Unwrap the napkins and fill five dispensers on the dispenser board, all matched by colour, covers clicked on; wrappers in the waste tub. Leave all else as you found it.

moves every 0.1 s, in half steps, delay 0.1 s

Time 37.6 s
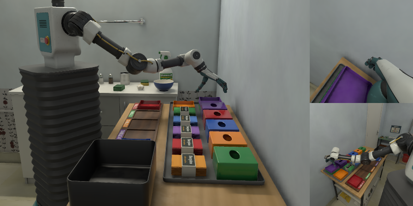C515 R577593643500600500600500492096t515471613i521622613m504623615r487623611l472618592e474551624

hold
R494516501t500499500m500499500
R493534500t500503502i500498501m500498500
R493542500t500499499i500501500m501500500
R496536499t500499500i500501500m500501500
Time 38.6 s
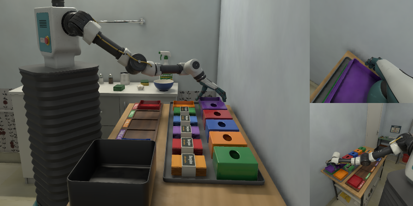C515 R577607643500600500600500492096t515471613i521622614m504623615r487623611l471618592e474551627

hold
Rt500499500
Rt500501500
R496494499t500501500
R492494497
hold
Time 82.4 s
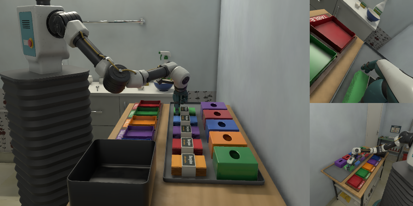C515 R528609610500600500508500600096t515488623i524606624m507606625r490540566l478539560e458555548

R497496501
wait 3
Rt500513501i500487501m500490500
Rt500515501i500484501m500488500
Ri500486500m500488500
Ri500495500m500488500
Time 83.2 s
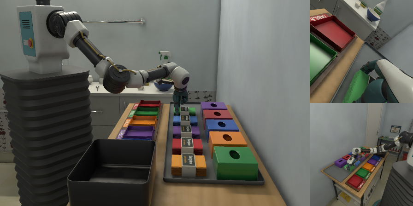C515 R528609610501600500508500600086t514496623i524595625m507598625r490540566l478539560e458555548

Rt500501500i500493500m500495500
Rt500492499i500493501m500495500
Rm500495500
Rt501499500i499498500m500499500
Rt501509501i499498500m500499500r500500499l500500499
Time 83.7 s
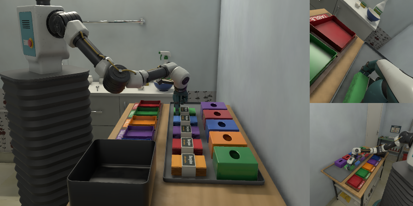C515 R528609610500600500508500600082t514491624i524588625m507589625r490540566l478539560e458555548

Rt501514502i499496500m500498500r500500497l500500497
Rt500515502i500494501m500496500l501500497
Rt500513501i500493500m500495499r500500497
R497486501t500512501r500500497l501501498
R497458501l501501498
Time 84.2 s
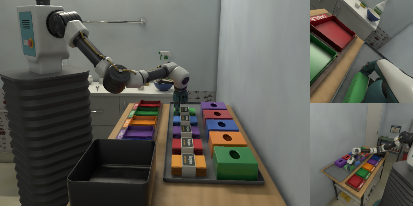C515 R528609610501600500508500600076t515498625i524588626m507589625r490540563l479539557e458555548

R493432503500498500500t500512501i499493500m500495500r500500497l500500498
R477416509500496500500r500500497l500500498
R457416517500494500500l500500498
R433426528500492500500t501512501r500501497l500501498
R415436537500490500500l500501498
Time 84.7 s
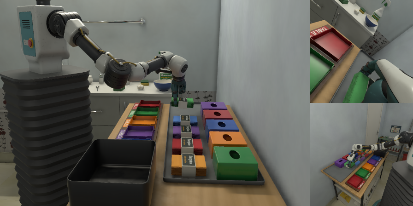C515 R524594611501600500506500600075t514498625i524588625m507588625r490540559l479540554e460547540

R407442539500488500500
R407444539499488502500r499501499l500501499
R409444538501488503500l500501499
R415448537501490503500r500502499
R429458530502492501500
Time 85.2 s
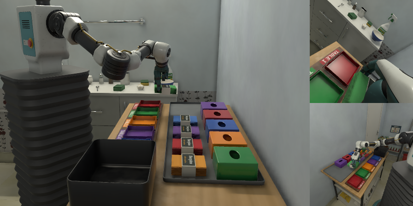C515 R501579621501600500496501600075t515498625i524588625m507588625r490542556l478542551e461536531

R451470523500494500500
R477484513500496500500
hold
hold
R499498502
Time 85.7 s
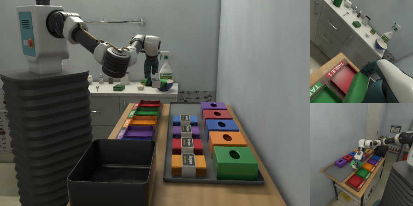C515 R491573625500600500491500600075t515498625i524588625m507588625r490543556l478542551e461535530

hold
hold
hold
hold
R499498504
hold
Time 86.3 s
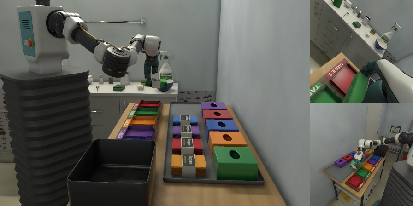C515 R491573625500600500491500600075t515498625i524588625m507588625r490543556l478542551e461535530

hold
hold
hold
B498498500
B495496499
B492494498
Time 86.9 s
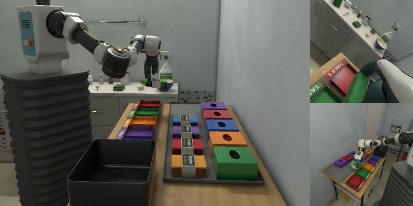C515 R491573625500600500491500600075t515498625i524588625m507588625r490543556l478542551e461536530

R498496499 B489492497
B486490497
B483488497
B480486496
B478484495
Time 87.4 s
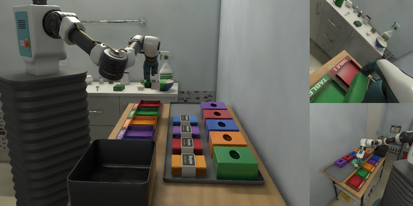C515 R490573616500600500492500600075t515498625i524588625m507588625r490543556l478542551e459536522

B475482495
B473481495
B470479494
B469478493
B467476493
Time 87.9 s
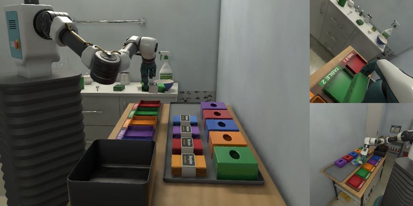C515 R487573597500600500494500600075t515498625i524588625m507588625r490543556l478542551e455536505

B465474493
B463473493
B462473492
B460472492
B459471491
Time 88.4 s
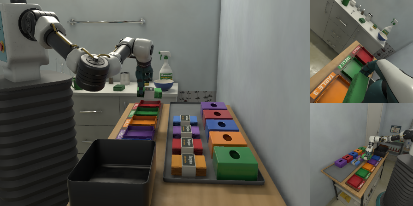C515 R483573571500600500497500600075t515498625i524588625m507588625r490543556l478542551e448536480

B458470491
B458470491
B457469492
B457469491
B457469491
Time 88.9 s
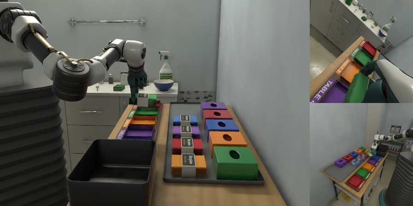C515 R477573541500600500500500600075t515498625i524588625m507588625r490543556l478542551e440536452

B458470491
B458470492
B458470492
B459471492
B460472491
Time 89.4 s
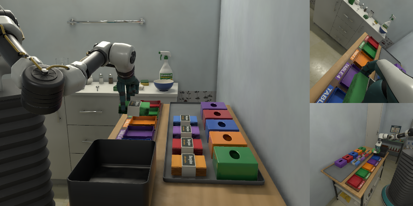C515 R470573511500600500503500600075t515498625i524588625m507588625r490543556l478542551e430536423

B462473492
B463473492
B465475493
B467476493
B469478494
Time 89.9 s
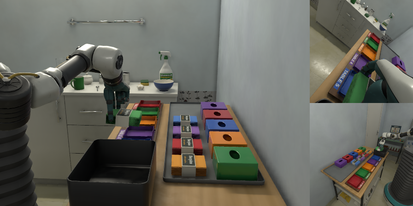C515 R463573485500600500506500600075t515498625i524588625m507588625r490543556l478542551e420536398

B471479494
B473481494
B476483495
B479484496
B481486496
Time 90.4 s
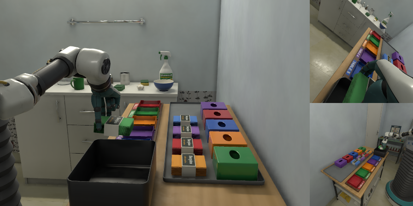C515 R457573466500600500508500600075t515498625i524588625m507588625r490543556l478542551e413536379

B484488497
B487491497
B490493498
B492495498
B495496499
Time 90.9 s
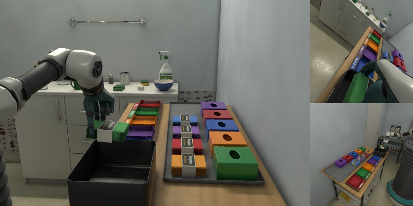C515 R454573456500600500509500600075t515498625i524588625m507588625r490543556l478542551e409536369

hold
hold
hold
hold
hold
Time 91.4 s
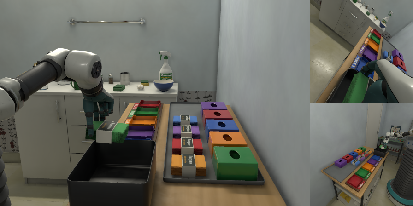C515 R454573455500600500509500600075t515498625i524588625m507588625r490543556l478542551e408536367

hold
R503498502501500513500
R508498506503500528500
R514498512503500543500
R514498512503500550500
